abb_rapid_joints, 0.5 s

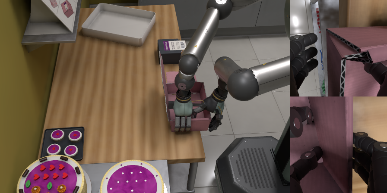R joints 82 -13 -111 50 -62 8 68, 558 137 853, 1 14 -99, 1 99 14, 30, tips 0 -34 144, 23 14 146, 0 14 146, -23 14 146. L joints 82 16 -121 109 -70 -38 2, 460 104 823, 36 13 -92, 93 -7 36, 66, tips 0 42 145, 23 -41 147, 0 -41 147, -23 -41 146. Torso joints 800. Base. Camera 736 1036 1992, -2 -69 -73, -100 5 -2
T_ROB_R: MoveAbsJ [81.6,-13.3,-111.2,50.3,-62.1,8.0,67.9], vmax, fine, tool0;
T_ROB_R: g_MoveTo 29.8;
T_ROB_R: Set_thumb [0.0,-33.7,144.3];
T_ROB_R: Set_index [23.0,13.8,145.9];
T_ROB_R: Set_middle [0.0,13.9,145.9];
T_ROB_R: Set_ring [-23.0,13.9,145.8];
T_ROB_L: MoveAbsJ [82.4,16.0,-120.8,108.8,-70.1,-38.5,2.3], vmax, fine, tool0;
T_ROB_L: g_MoveTo 66.0;
T_ROB_L: Set_thumb [0.0,42.5,144.8];
T_ROB_L: Set_index [23.0,-40.5,146.6];
T_ROB_L: Set_middle [0.0,-41.2,146.7];
T_ROB_L: Set_ring [-23.0,-41.1,146.5];
Set_torso [800.1];
Set_base [0.0,0.0,0.0];

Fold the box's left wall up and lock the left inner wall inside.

T_ROB_R: MoveAbsJ [81.3,-13.5,-111.4,49.8,-62.0,8.2,67.6], vmax, fine, tool0;
T_ROB_R: g_MoveTo 16.6;
T_ROB_R: Set_thumb [0.0,-34.6,144.3];
T_ROB_R: Set_index [23.0,12.8,145.9];
T_ROB_R: Set_middle [0.0,12.9,145.9];
T_ROB_R: Set_ring [-23.0,13.0,145.9];
T_ROB_L: MoveAbsJ [81.7,16.2,-121.3,107.9,-68.8,-39.1,1.0], vmax, fine, tool0;
T_ROB_L: g_MoveTo 65.6;
T_ROB_L: Set_thumb [0.0,41.7,145.4];
T_ROB_L: Set_index [23.0,-41.6,146.6];
T_ROB_L: Set_middle [0.0,-41.8,146.7];
T_ROB_L: Set_ring [-23.0,-40.5,146.5];
Set_base [-0.1,0.1,0.0];
